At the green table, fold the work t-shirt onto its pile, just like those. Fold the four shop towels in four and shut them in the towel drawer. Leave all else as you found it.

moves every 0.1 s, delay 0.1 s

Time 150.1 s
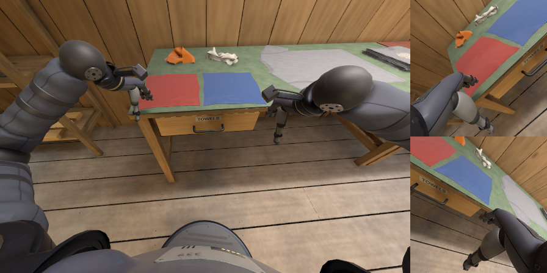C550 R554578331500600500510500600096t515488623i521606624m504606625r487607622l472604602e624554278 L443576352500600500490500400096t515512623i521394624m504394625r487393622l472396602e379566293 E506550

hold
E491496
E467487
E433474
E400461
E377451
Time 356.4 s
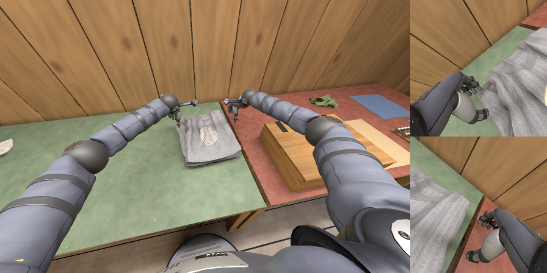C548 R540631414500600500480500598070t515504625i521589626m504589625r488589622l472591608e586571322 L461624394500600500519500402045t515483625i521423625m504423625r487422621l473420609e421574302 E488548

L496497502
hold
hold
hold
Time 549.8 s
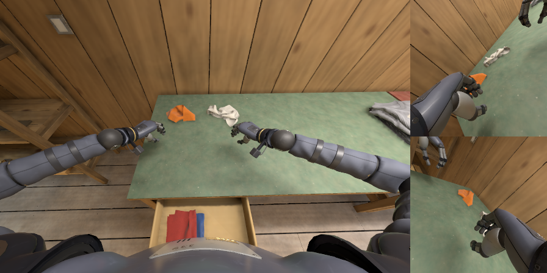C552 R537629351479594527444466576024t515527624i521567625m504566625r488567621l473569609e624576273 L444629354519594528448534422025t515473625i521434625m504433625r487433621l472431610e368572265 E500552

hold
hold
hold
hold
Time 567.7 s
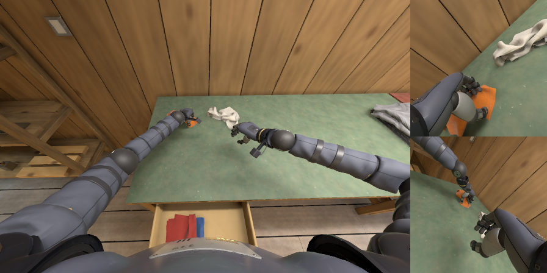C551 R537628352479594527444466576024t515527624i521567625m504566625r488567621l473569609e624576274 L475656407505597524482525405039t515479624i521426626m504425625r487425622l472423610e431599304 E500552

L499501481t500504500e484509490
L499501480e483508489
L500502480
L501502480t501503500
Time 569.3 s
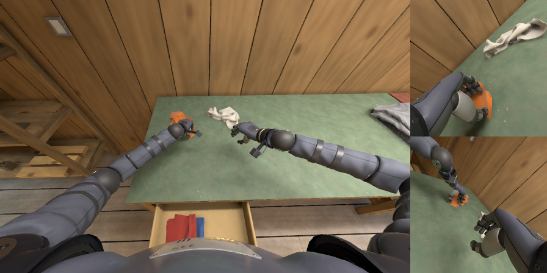C551 R537628352479594527444466576024t515527624i521567625m504566625r488567621l473569609e624576274 L476656385504598521482521404040t515480624i521426626m504425625r487425622l472423610e417608291 E500552

L500504502491500502500
L500504502492500502500
L500504501492500502500
L500504501492500501500
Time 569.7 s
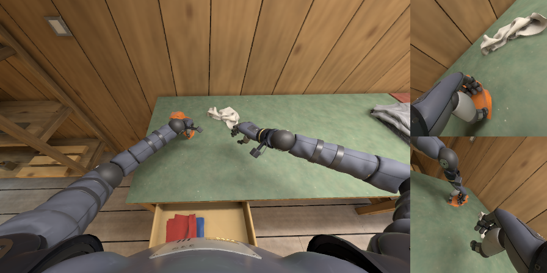C551 R536628352479594527444466576024t515527624i521567625m504566625r488567621l473569609e624576274 L476657385501600508482508402040t515481624i521426626m504425625r487425622l472423610e419604296 E500552

L500503500495500501500
Lt499504500
Li500499499
hold
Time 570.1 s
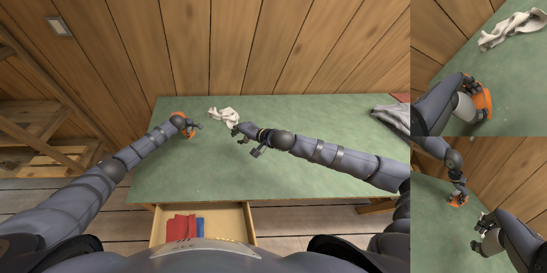C552 R536628352479594527444466576024t515527624i521567625m504566625r488567621l473569609e624576274 L476657385500600502482502402041t515482624i521426626m504425625r487425622l472423610e421603297 E500552

Lt500501500
hold
Lt500497500i500503500m500504500r500504500l500503500
Lt500495500m500505500r500505500l500504500
Li500503501m500505500r500505500
Lt500495500i500503501m500505500r500505500l501504500
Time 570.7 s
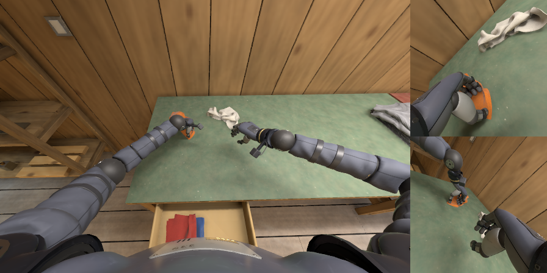C551 R537628352479594527444466576024t515527624i521567625m504566625r488567621l473569609e624576274 L476657385500600502482502402038t515481624i521428625m504428625r487428622l472425610e421603297 E500552

Lt500495500i500504500m500505500r500505500l501505500
Li500506500m500505500r500505500
Lt501495500i500506500m500505500r500505500l500505500
Lt501495500i500505500m500505500r500505500l500505500
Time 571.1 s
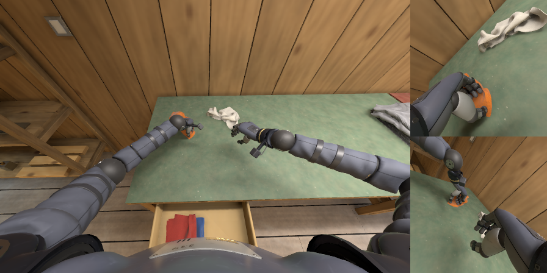C551 R537628352479594527444466576024t515527624i521567625m504566625r488567621l473569609e624576274 L476657385500600502482502402029t514477624i521432625m504434625r487434622l473430610e421603297 E500552

Lt501495500i500506500m500505500r500505500l500505500
Lt500494500i500506500m500505500r500505500l500506500
Lt500494500i500506500m500505500r500505500l500506500
Lt500494500i500506500m500505500r500505500l500506500
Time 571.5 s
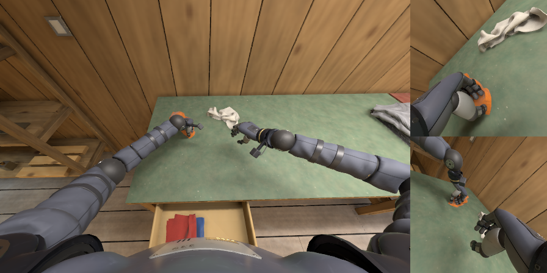C551 R537628352479594527444466576024t515527624i521567625m504566625r488567621l473569609e624576274 L476657385500600502482502402018t515472625i521439626m504440625r487440622l473436610e421603297 E500552

Lt500494500i500506500m500506500r500505500l500506500
Lt500494500i500507500m500506500r500505500l500506500
Lt500494500i500507499m500506500r500506500l500506499
Lt500493499i500508498m500506499r500506500l500506499
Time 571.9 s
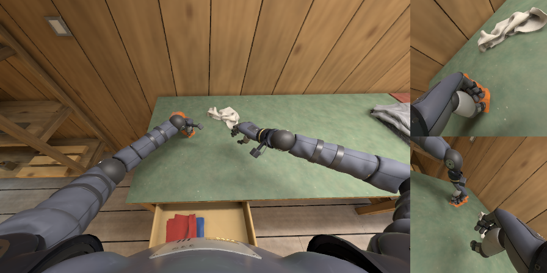C551 R537628352479594527444466576024t515527624i521567625m504566625r488567621l473569609e624576274 L476657385500600502482502402005t515466625i521445626m504447626r487446622l472444610e421603297 E500552

Lt501493499r500505500l500505500
Lt501493500m500503500
hold
Lt501493499
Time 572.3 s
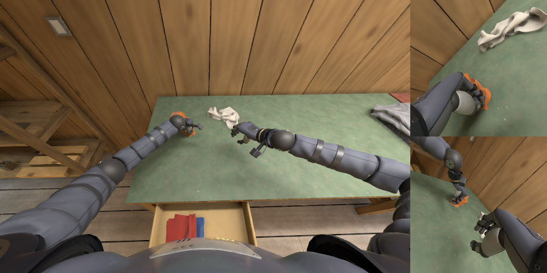C551 R537628352479594527444466576024t515527624i521567625m504566625r488567621l473569609e624576274 L476657385500600502482502402000t514461625i522451625m504452625r487453622l472450610e421603297 E500552

Li499501500
Lt502487495i499506498m501504498
Lt503476489i498513494m501507496
Lt505466482i497519491m501509494
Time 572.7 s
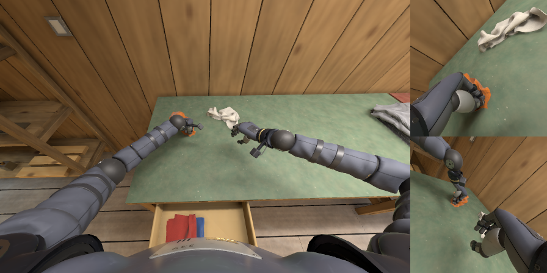C551 R537628352479594527444466576024t515527624i521567625m504566625r488567621l473569609e624576274 L476658385500600502482502402000t514457624i522450626m504454625r487453622l472451610e421603297 E500552

Li497520491m501508495
L500501500
hold
hold
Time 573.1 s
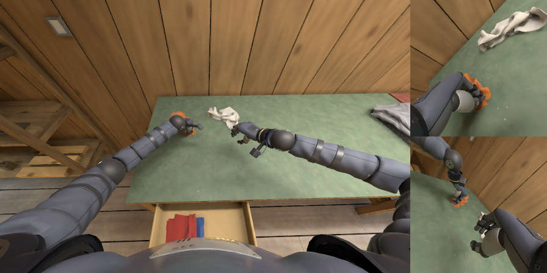C551 R537628352479594527444466576024t515527624i521567625m504566625r488567621l473569609e624576274 L476658385500600502482502402000t514453623i522451625m504454625r487453622l472451610e421603297 E500552

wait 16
L500495500e497496503
L500488500
L499480500
L498476499501500499500
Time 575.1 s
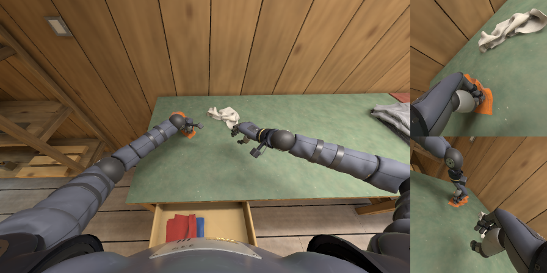C552 R537628352479594527444466576024t515527624i521567625m504566625r488567621l473569609e624576274 L476656385500600502482502402000t514453623i522451625m504454625r487453622l472451610e420602298 E500552

L497474499502500499500
L497474498503500500500t501504501i499499500m500496500r500496500l500498500
L497475497503501500500l500496500
L496476496504502499500t501499500i499503499m500497500
